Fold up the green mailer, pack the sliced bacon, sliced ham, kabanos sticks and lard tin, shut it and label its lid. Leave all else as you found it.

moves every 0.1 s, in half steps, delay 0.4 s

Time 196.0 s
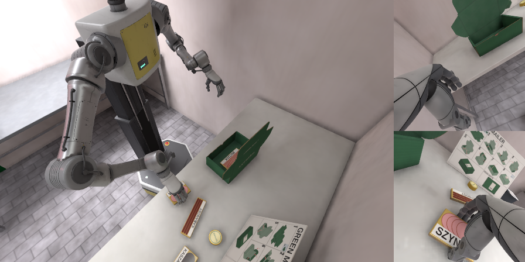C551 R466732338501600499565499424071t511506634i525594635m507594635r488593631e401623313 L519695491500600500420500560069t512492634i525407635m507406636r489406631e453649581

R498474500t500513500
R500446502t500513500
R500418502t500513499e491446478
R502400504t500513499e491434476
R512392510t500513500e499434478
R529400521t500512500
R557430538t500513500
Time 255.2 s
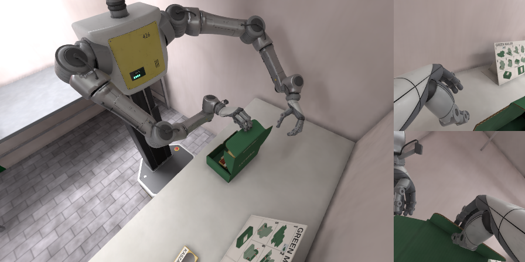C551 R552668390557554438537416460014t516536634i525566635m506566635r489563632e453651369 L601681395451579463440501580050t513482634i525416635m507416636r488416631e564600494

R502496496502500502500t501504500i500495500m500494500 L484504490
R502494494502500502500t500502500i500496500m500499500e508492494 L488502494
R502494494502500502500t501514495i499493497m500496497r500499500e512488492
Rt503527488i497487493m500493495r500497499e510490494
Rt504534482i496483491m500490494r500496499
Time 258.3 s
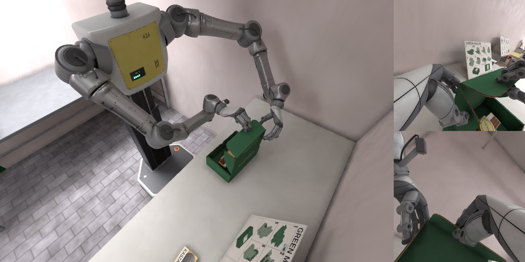C551 R553668389556556439538417459000t517544634i521557635m506558635r489557630e454649367 L573684393432567469459501591051t513483634i525416635m507416635r488417631e562606496

Rt499531484i499483492 L492500492492488512500t498493499i500515498m500505500r500506500
Rt499531484i501481491r500497499 L492500494494488512500t498490498i500514497m500506500r500507500
Rt499531485i500483492 L492500494494488512500t498488496i500514496m500506499r500506500
Rt499531484m499490495 L492500494492490512500t498486495i499514496m500506499r500505500
Rt499531484i498487494 L494500494492490510500t498485495i499515496m500506499r500504500
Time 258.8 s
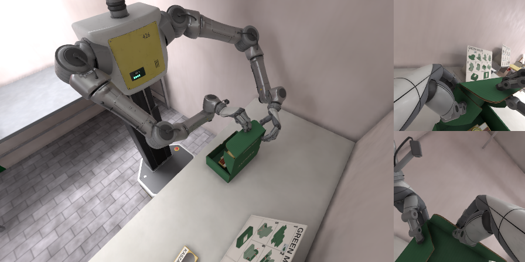C551 R553668389556556439538417459000t517544634i521557635m506558635r489557630e454649367 L571684390427555459451500587021t517463631i524426634m506425634r489423631e560612497

Rt499531485i497488495 L494500494492490510500t498487495i499514496
Rt499531484 L494500498492490510500t497487495i499514496m500505499r500503500
Rt499531485 L496500500494494506500t496487495i499514496m500505499r500503500
Rt498531484i497487494 L496500500496496504500t496487495i499514495m500505499r500503500
Rt498531485m501490496 L496500498498496504500t496485494i499515495m500506499r500503500
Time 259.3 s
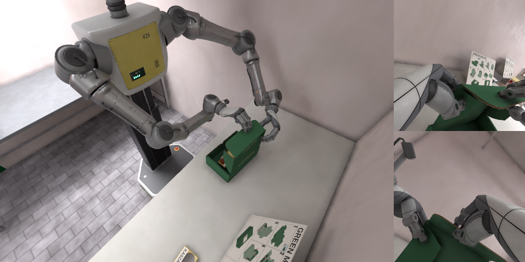C551 R553668389556556439538417459000t517543634i526557635m505557635r489557630e454649367 L571684388427545448442500582005t518456630i524434633m506434633r489432631e557618500

Rt498531484 L496500498498496504500t496482493i498516494m500506498r500503500
Rt498531484 L496500498496496502500t496481492i498516494m500506498
Rt498531485m499490495 L496500498496496502500t496480491i498517493m499507497r500502500
Rt498531485r500496498 L496500498498496502500t496479490r500502500
Rt498531485 L496502498498496502500t495479491r500502500
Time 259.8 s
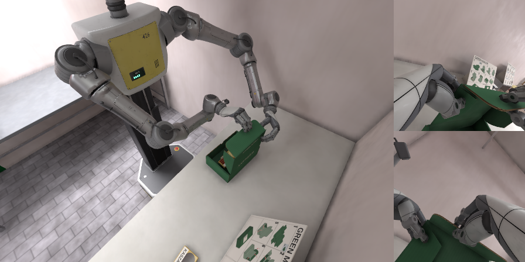C551 R553668389556556439538417459000t517544633i526557635m506558635r489557630e454649367 L571684388428538443438500578002t518455631i524437633m507437633r489436631e555622501

Rt498531485 L496502496498496504500t495479490r500505498
Rt498531485 L496502496498496504500t495479490
Rt498531485 L496502496498496502500t494479490
Rt498531485 L496502496498496502500t494478490i498516494
Rt498531485 L496502496498496504500t493478491
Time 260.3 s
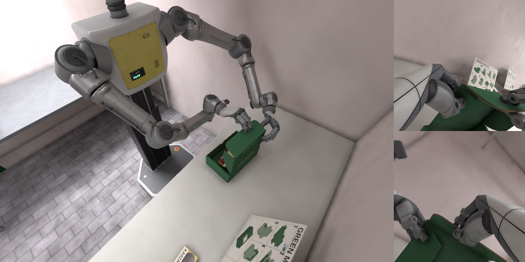C551 R553668389556556439538417459000t517544634i526557635m507558635r489557630e454649367 L571684387429535439435501576001t518455631i524438634m506438633r489438631e553625502

Rt498531485 L496504496498496504500t493478490
Rt498531485 Lt493478490i498515493m500506498
Rt498531485 Lt492478489
Rt498531485 Lt492478490
Rt498531485 Lt492478490i497514494
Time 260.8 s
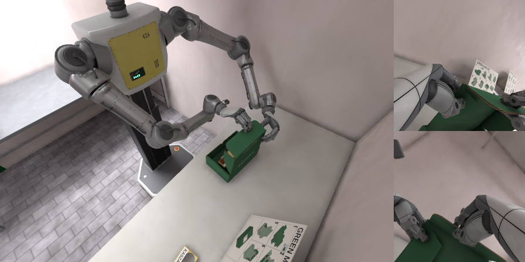C551 R553668388556556439538417459000t517544634i526557635m507558635r489557630e454649367 L572684387430531436433500574001t518456632i525439634m506439633r488439631e552627503

Rt498531485 Lt491478490
Rt498531485 Lt491478490
Rt498531484 Lt491478490
Rt498531484 Lt491478490
Rt498531485m499489495 L494502498502502498500t495489496i499507497m500503499r500501500
Rt498531485 L492500500504508494500t500499500i500501500m500501500r500501500
Rt498531485 L490500502506512490500t500501500i500499500m500499500r500499500
Rt498531484 L490498502508514488500
Rt498531485 L490498502510514488500
Rt498531485 L490496502510512488500
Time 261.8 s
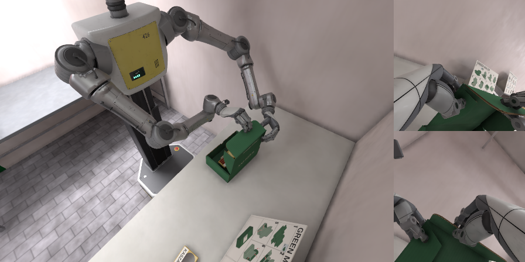C551 R553668388556556439538417459000t517544634i526557635m507557635r489557630e454649367 L572685387430532436433500574002t518457632i525439634m506439633r488439631e552627503

Rt499516494i498493498m499495498r500498499 L490496504510512488500t500503500i500499499m500498499r500497499
Rt500500499i500500501m500499500r500500501 L490496504510512488500t498510501i499494499m500493500r500491500
Rt500499500i500501500m500501500r500501500 L492496506508512488500t499508501i499497499m500495500r500493499
Rr500501500 L496496506508512486500t498511501i499495500m500492501r500491500
Rt500501500i500501499m500502500r500502500 L498496506508512486500t498510501i499496500m500493501r500495500
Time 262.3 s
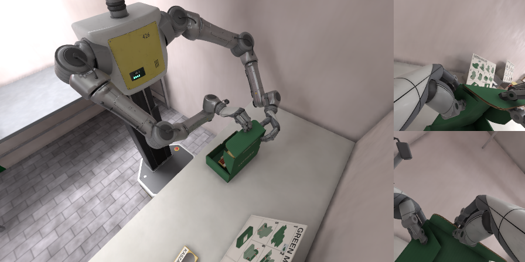C551 R553668389556556439538417459000t517543634i526557635m507557635r489557630e454649367 L571685388427543447441501581008t517459632i526435635m506436634r488437631e556621500

Rt500501500i500502500r500502500 L498496506508510486500t498513501i499493501m500492501r500494501
R490494506502500500500t500497499i500506500m500506500r500505500 L510488514506508490500t498510501i499493501m500497501r500496501
R475488517504500502500t499491500i500510500m500509500r500509500 L529478527i500497501
R469478523508500506500t498489500i500511500m500511500r500510501 L545468537500502498500t500498500i501501500
R475466519512500512500t498488501i499511501m499511500r500511501e504494494 L547468539t501495500
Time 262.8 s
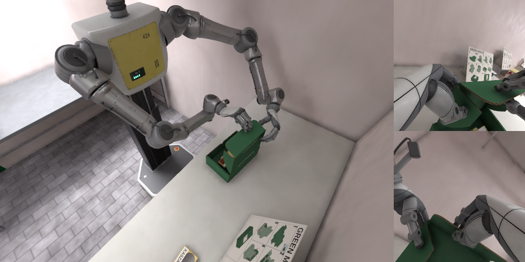C551 R553668389556556439538417459002t517540634i526559635m507559635r489558630e454649367 L570685390427554458450500587034t514475633i525425635m506424635r488425631e559615498

R490456506518500517500t498489500i499511500m499511500r500512501e521472481 L545470533500506496500t500499500i500496500m500495500r500495500
R508448486525500523500t498489500i499511500m499511500r500512500e537450467 L539478523498514488500t499505500i500492500m500491500r500491500
R521444473529502527500t498489500i500511500m500511500r500512500e543436459 L528488509499522482500t498510500i500489500m500489500r500489500
R525448467529500527500t498489500i500511500m500511500r500512500e543432459 L514498496499526478500t498511500i500489500m500489500r500489500
R523460467527500527500t498490500i500510500m500510500r500511500e531442465 L504502492499530476500t498511500i500489500m500489500r500489500
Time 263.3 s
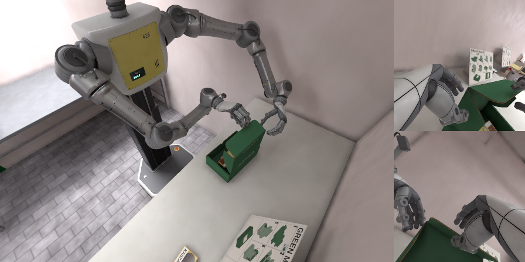C551 R549663393553564444544423453029t515528634i525573635m507573635r489572631e454650367 L580679398428558461453501588041t514479634i525422635m506422636r488422632e561608499

R519478463527500527500t499494500r500507500e515464474 L498504490497530474500t498511500i500489500m500489500r500489500
R517498461529500527500i500503500e505484482 L498500490497530474500t498511500i500489500m500489500r500489500
R517510455529500525500e498492484 L498502490499530474500t499509500i500492500m500491500r500491500
R517518453529500525500e500492486 L500502490499530474500
R517520451529500525500 L500504488499530474500
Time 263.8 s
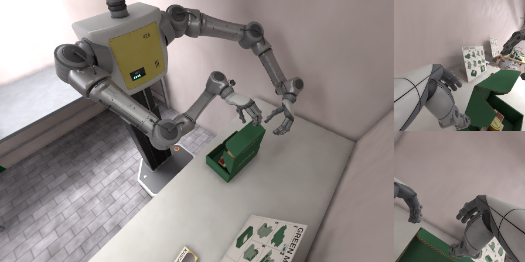C551 R554653386534586463559449437062t512512634i525590635m507590635r489591631e462636356 L586678399432569475474509596071t511493634i525405636m506405636r488405632e563606492

R511516462521500519500 L500504490499528476500
R503504480510500510500 L498504492497528476500
R498498496502500502500 L498502492497530474500
R496496502 L498502492497530474500
L498504490499530474500
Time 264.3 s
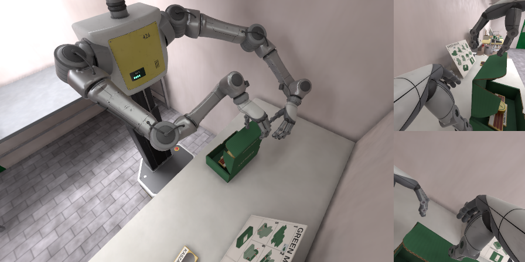C551 R558658375512599488567483428065t512510634i525592635m506592635r489592631e463633352 L587681397446584490503514599092t510503634i525395636m506395636r488394632e564605483

L496506492499530476500
L496506490499530476500
L496508490499528474500
L492512488497528474500
L488516486497530474500
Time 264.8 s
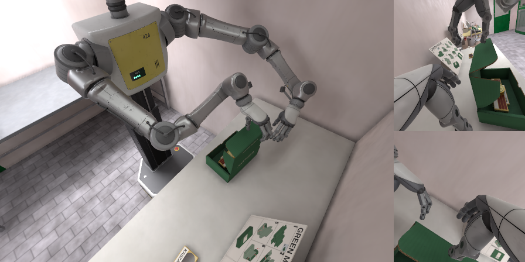C551 R559658375510599490567486427065t512510634i525592635m506592635r489592631e463632352 L589683395465594500533512594092t510503634i525395636m506395636r488394632e565604475

L477534477499526478500
L461554465499520482500
L449570454498514488500
L443576450
L439580450
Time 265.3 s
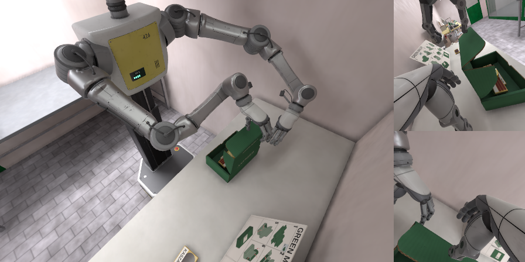C551 R559658374510599490567486427065t512510634i525592635m506592635r489592631e463632352 L589687392488599504558504581092t510503634i525395636m506395636r488394632e565602470

L437580452
L451562465
L475528481
L492504496
hold
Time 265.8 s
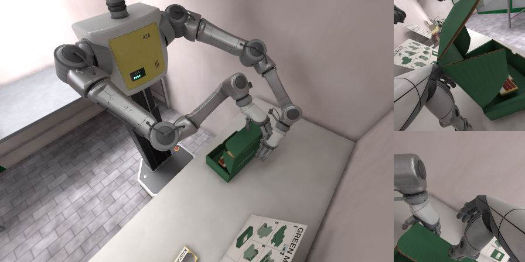C551 R559658374510599490567486427065t512510634i525592635m506592635r489592631e463632352 L576707380494600504565501576092t510503634i525395636m506395636r488394632e560613459

hold
R494518500500502500500
R490538502
R484544512500502500500
R477536519 L494498502
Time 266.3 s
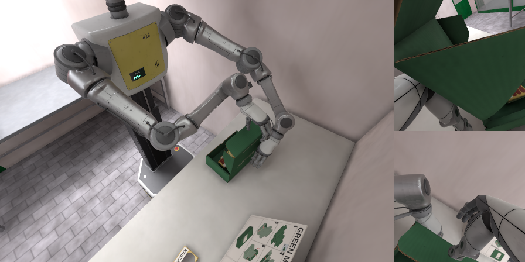C551 R559658375510599490567486427065t512510634i525592635m506592635r489592631e463632352 L572713376494600504565501576092t510503634i525395636m506395636r488394632e556619454

R473530527 L488502506
R469528531e490518510 L482508507
R469528533e490518510 L480512507
R469528531e488518512 L478514507502502500500
R471532527e488522514 L478514507
